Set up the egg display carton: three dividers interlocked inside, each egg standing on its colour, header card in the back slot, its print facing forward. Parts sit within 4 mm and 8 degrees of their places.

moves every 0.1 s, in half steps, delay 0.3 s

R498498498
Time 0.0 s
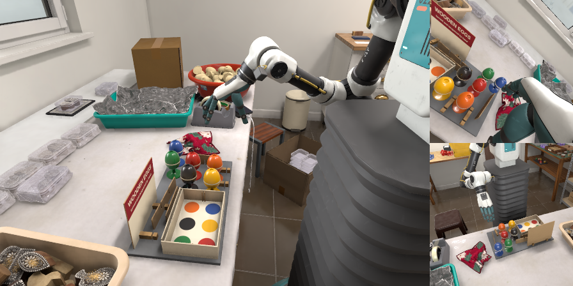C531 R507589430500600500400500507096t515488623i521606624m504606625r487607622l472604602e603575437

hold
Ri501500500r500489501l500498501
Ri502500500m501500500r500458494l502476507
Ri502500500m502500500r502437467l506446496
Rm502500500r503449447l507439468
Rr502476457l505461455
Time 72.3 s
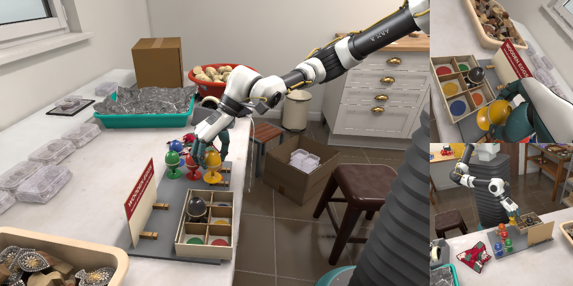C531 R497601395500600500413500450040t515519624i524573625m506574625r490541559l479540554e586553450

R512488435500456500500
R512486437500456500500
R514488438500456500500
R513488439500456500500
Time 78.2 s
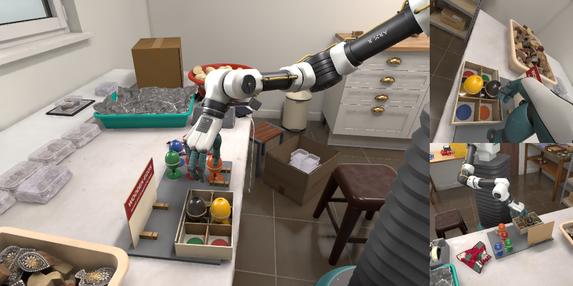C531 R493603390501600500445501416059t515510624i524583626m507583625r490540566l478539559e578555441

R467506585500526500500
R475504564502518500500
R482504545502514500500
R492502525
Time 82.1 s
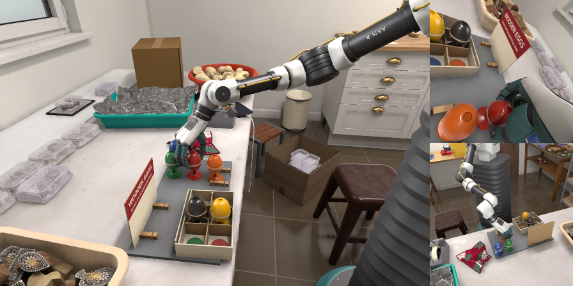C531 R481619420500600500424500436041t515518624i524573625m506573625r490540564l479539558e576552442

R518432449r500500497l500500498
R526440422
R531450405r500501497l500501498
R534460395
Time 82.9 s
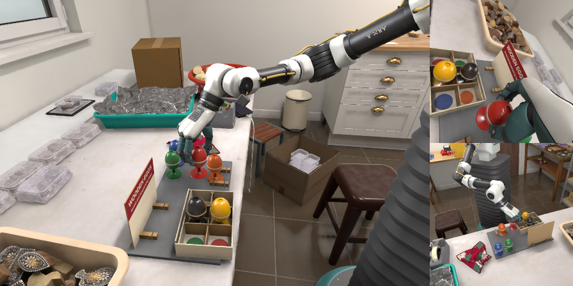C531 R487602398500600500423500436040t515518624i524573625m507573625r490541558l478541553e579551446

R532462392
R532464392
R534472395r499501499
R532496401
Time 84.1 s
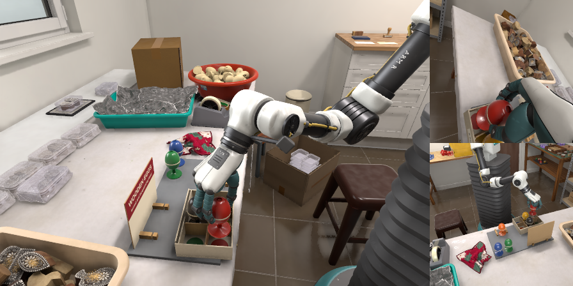C531 R500604351500600500423500436040t515518624i524573625m507573625r489542556l478542551e587576401

hold
hold
hold
R502496500
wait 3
R502498500500500498500
R500500500
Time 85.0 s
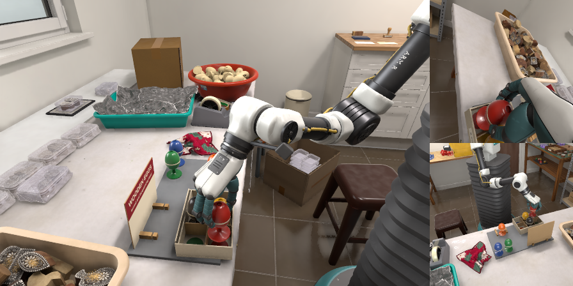C531 R500607351500600500423500436040t515518624i524573625m507573625r489542556l478542551e588577401

R500502500499500496500
R500504500
R502506500
R502508498
R504510499
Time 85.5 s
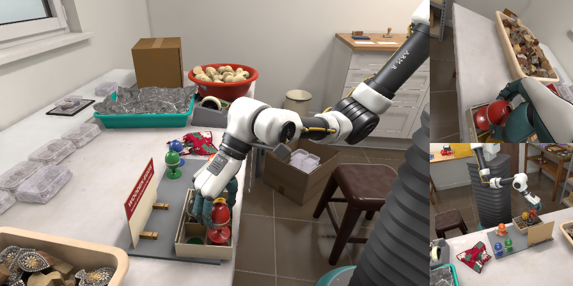C531 R500608351502600500423502436040t515518624i524573625m507573625r489542556l478542551e587576401

R502510498
R502508500
R502508500
R502508500
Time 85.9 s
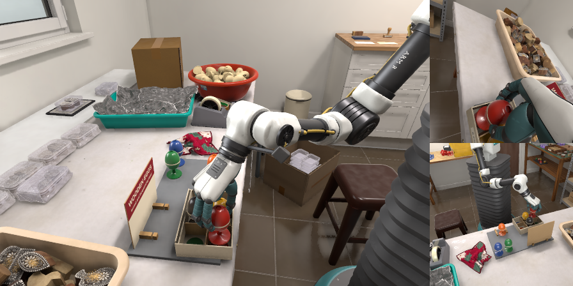C531 R500610351503600499423502436040t515518624i524573625m507573625r489542556l478542551e588576401

R502510498
R502508498
R502508498t502513498
R502508500
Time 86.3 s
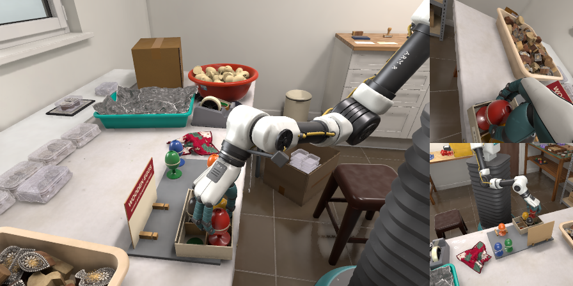C531 R500612352503600499423502436040t515518624i524573625m507573625r489542556l478542551e588577401

R502508498
R502508498
R502508498
R502508500
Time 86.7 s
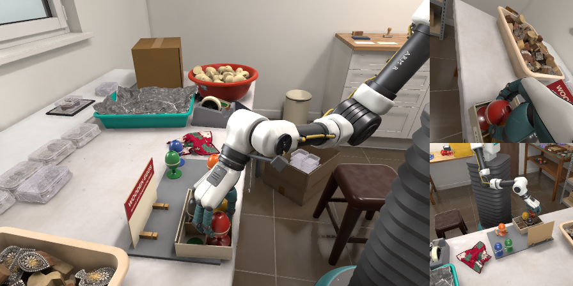C531 R500615352503600499423502436040t516518624i524573625m507573625r489542556l478542551e589577400

R502510500
R502510498
R502506498
hold
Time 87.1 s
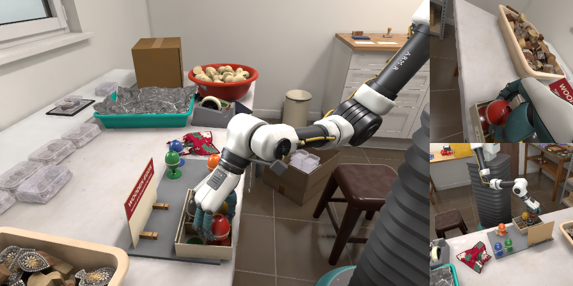C531 R500617352503600499423502436040t516518624i524573625m507573625r489542556l478542551e589577400

R502496498
hold
hold
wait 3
R502496500t500510498i499495499m500496499
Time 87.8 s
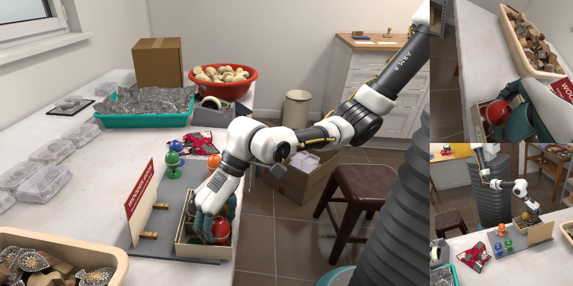C531 R500618351503600499423502436040t516518624i524573625m507573625r489542556l478542551e589577400

R502494500t500503500i500498500m500499500
Rt500499500i500501500m500501500
R502490500t500497500i500503500m500503500
R502470500t500495500i500505500m500505500
R501448504t500492500i500509500m500510500r500500503l501498503
R494430517502500502500t500495500i500507500m500507500r500499504l500499503
R484426535503500503500t500498500r501498507l500499504
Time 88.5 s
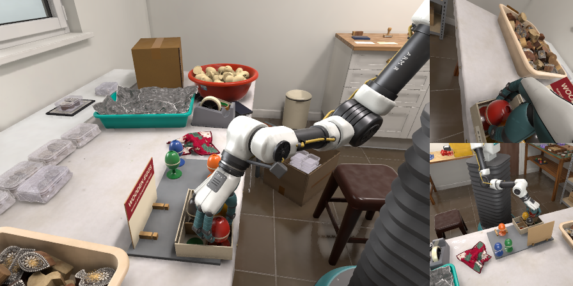C531 R500618351503600499423502436044t515516624i524575625m507574625r489542556l478542551e589577400

R470440563505500503500r500500504
R458464587507500506500r500500504l501498504
R451488602508500508500r500500502
R447498607508500508500r500500502l501499503
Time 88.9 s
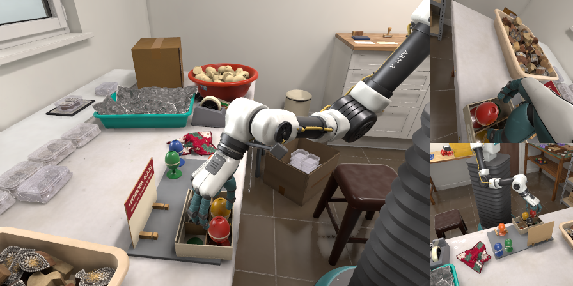C531 R499607355501600500423501436058t515510624i524583625m507583625r490541560l478541554e586575404

R448502605508500508500r500500502
R447504607508500508500
R448506605510500510500r500499501
R447504607510500510500
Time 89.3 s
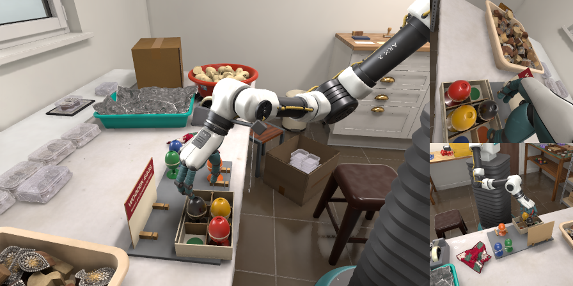C531 R489603373497600505423501436058t515510624i524583625m507583625r490541564l479539558e580569419

R448504605508500508500
R448502605508500508500
R451502600508500508500
R457504591508500508500
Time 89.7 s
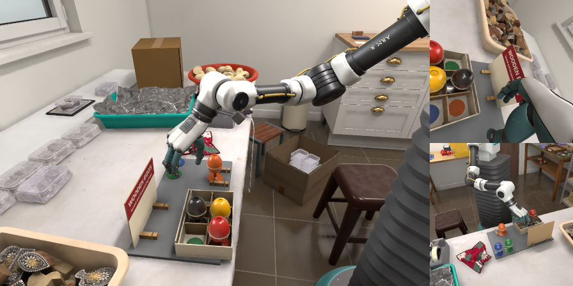C531 R478605395491599512423501436058t515510624i524583625m507583625r490540566l479539559e576561430

R466504570507500508500
R477504550505500505500
R490500525
R498498510
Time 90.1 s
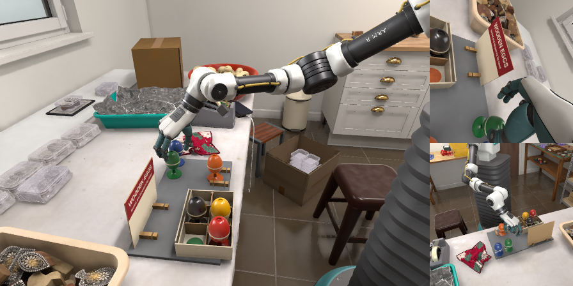C531 R468606415487598517423501436058t515510624i524583625m507583625r490540566l479539559e571554434

hold
hold
hold
hold
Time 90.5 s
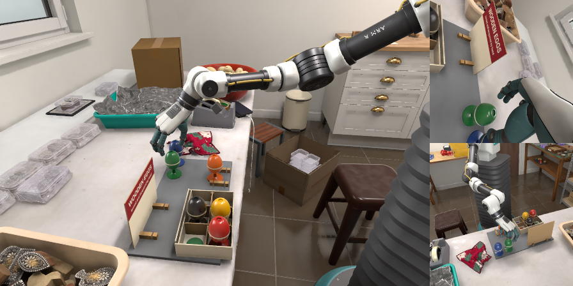C531 R465607422485597519423500436058t515510624i524583625m507583625r490540566l479539559e569552433

hold
R503496497
hold
hold
R504494499
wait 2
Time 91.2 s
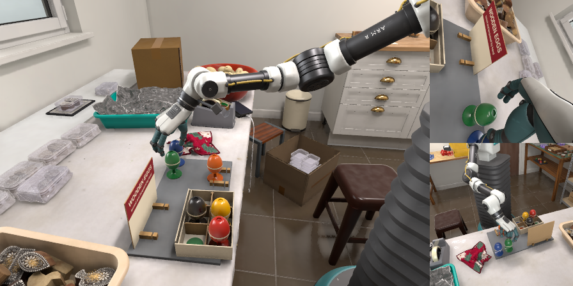C531 R465607422485597519423500436058t515510624i524583625m507583625r490540566l479539559e569552432

R502514498
R502532498
R504544499
R502542498
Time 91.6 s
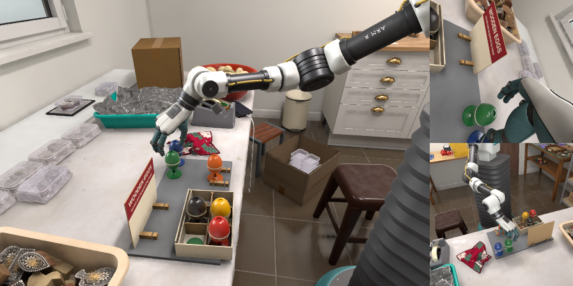C531 R465607422485597519423500436058t515510624i524583625m507583625r490540566l479539559e569552433

R502536498
R502528498
R504512499
R504502499
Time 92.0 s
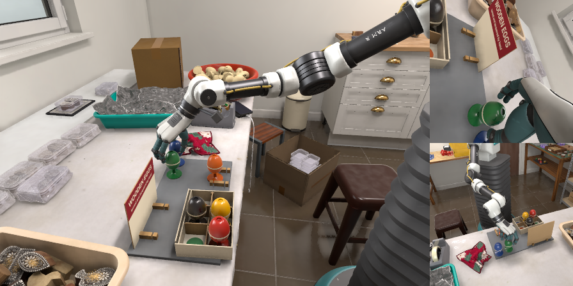C531 R465615422485597519423501436058t515510624i524583625m507583625r490540566l479539559e568554429

hold
hold
hold
Rt500505500i500495500m500495500
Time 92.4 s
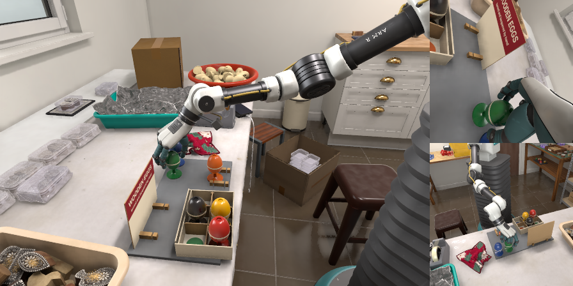C531 R465619422485597519423500436058t515510624i524583625m507583625r490540566l479539559e568555426

hold
Rt500505500i500495500m500495500
Rt500504500i500495500m500495500
Rt500504500i500495500m500495500
Rt500504500i500495500m500495500
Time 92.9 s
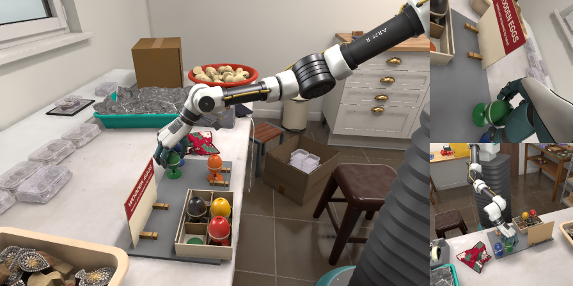C531 R465619422485597519423500436050t515514624i524579625m507579625r490540566l479539559e568555426

Rt500499500i500495500m499500500
Rt500501500i500499500m500499500
Rt500507499i499498499m500497499r500500499
Rt500513498i499496499m500495498r500500497l500500497
Rt501514498i499494499m500494498l501500497
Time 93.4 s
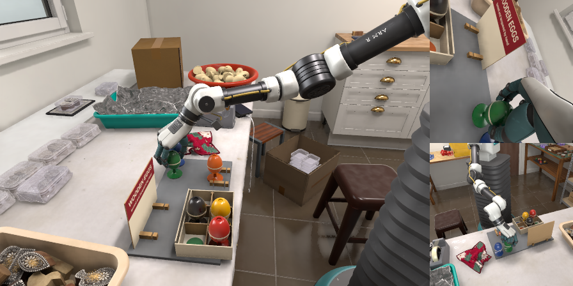C531 R465619422485597519423500436043t515516625i524573626m506574625r490540566l479539559e568555426

Rr500500497
R504482499t501513498i500493499m500493499r500500497l501501498
R505462497l500500498
R507438487r500500497l500500498
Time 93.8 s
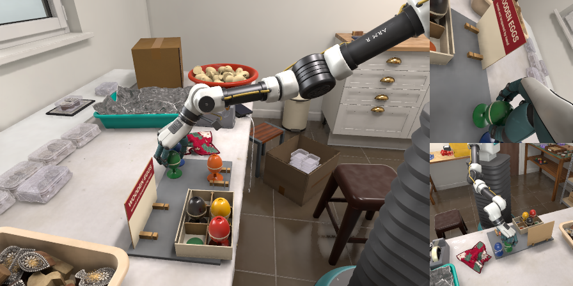C531 R465619422485597519423501436041t515518624i523573625m506574625r490540564l479539557e568555426

R513424470i499494499r500500497l500500498
R521424443
R528436418r500501497l500501498
R535452399
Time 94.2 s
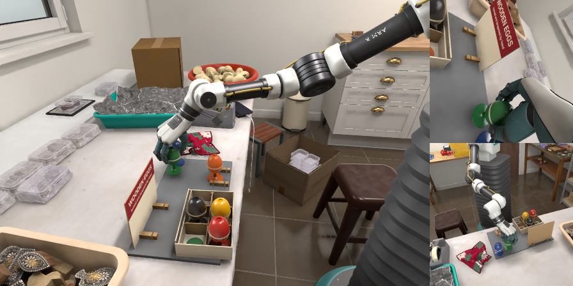C531 R465614421485597519423500436041t515518624i524573625m506574625r490540561l479540555e569554429

R537462389
R537464389r500501499l500501499
R535464387
R535464389
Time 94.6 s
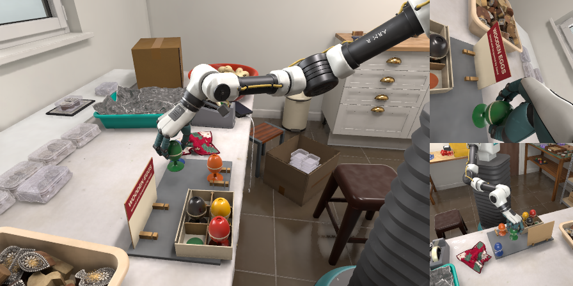C531 R469602407485597519423500436041t515518624i524573625m506574625r490541557l479541552e572557431

R537464387r499501499
R537466387
R537468389
R536484395
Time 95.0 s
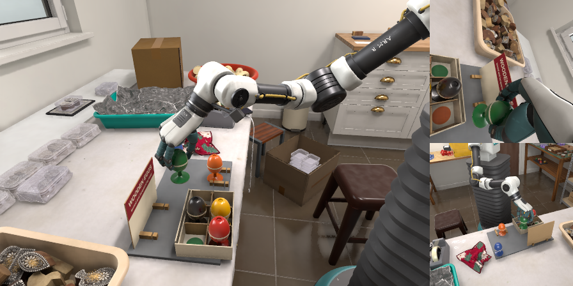C531 R476595385485597519423500436041t515518624i524573625m506574625r490541557l478541551e574564420

R534510403
R528542422500500500500
R517566451
R509570477
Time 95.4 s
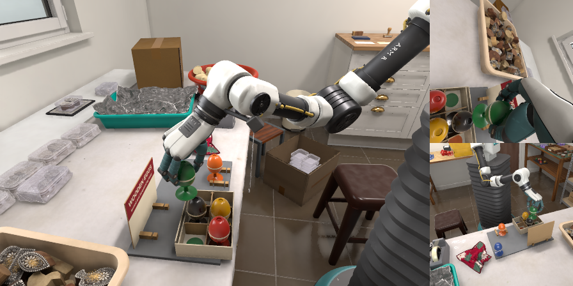C531 R482590364485597519423500436041t515518624i524573625m506574625r490542556l478542551e576569400

R506560493
R504538499
R502516498
hold
